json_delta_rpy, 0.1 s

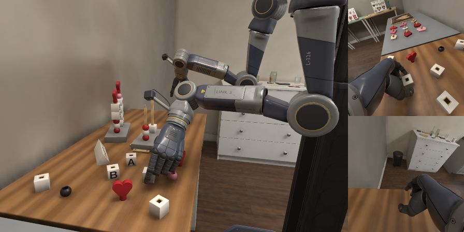R 465 -374 122, 38 -15 -91, -36 -93 0, 27, tips 15 17 124, 15 76 126, 6 43 74, -10 40 66, -21 39 60. L 411 248 24, 39 5 -92, 14 -99 0, 28, tips 15 -17 124, 15 -76 125, 7 -44 74, -10 -40 66, -21 -39 59. Base. Camera 262 718 321, 18 -94 -28, -98 -19 2

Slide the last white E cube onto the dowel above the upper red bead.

{"left": {"grip": 0.21, "thumb": {"thumb_x": 0.0, "thumb_y": -1.0, "thumb_z": 0.0}}}
